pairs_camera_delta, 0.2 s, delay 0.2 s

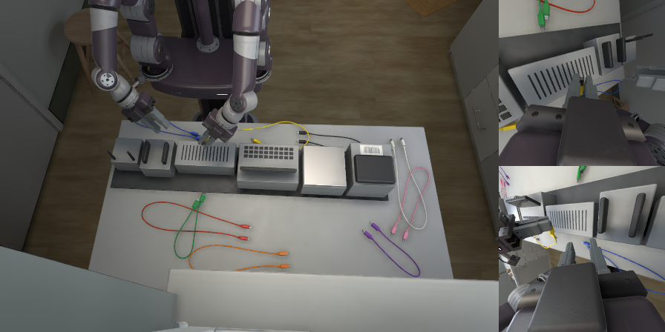R -290 -131 1109, 55 55 63, -83 34 44, 30. L -148 -80 1118, -59 48 65, -76 -61 -24, 11. Base. Camera 1139, -2 -41 -91

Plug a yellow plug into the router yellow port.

R: position x=+69 y=+27 z=-15 rotation rx=-3.6 ry=+9.0 rz=-6.2 grip=+16 | L: position x=-28 y=+25 z=-27 rotation rx=+5.7 ry=-13.7 rz=-4.1 grip=-11 | base forward=+0 left=+0 turn_left=+0.0
